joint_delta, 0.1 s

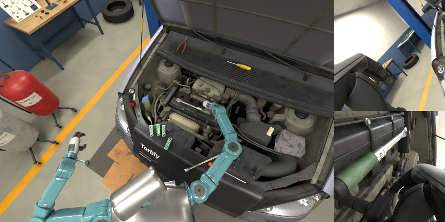R joints 96 61 -93 60 100 -28 -73, 705 -538 886, 51 -51 -69, 65 75 -7, 37, tips 18 9 125, 16 77 125, 6 45 63. L joints -24 90 69 133 65 -65 48, 500 360 1120, 50 0 -87, -87 0 -50, 46, tips 15 -16 124, 21 -77 125, 4 -77 125. Torso joints 205. Base. Camera 102 -139 2006, 48 -3 -88, -19 -98 -7

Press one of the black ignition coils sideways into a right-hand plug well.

R503506495512487506512485t500535493i503470491m500500500 L500499500500500500500499t500500500i499499500m500500500 B500500500
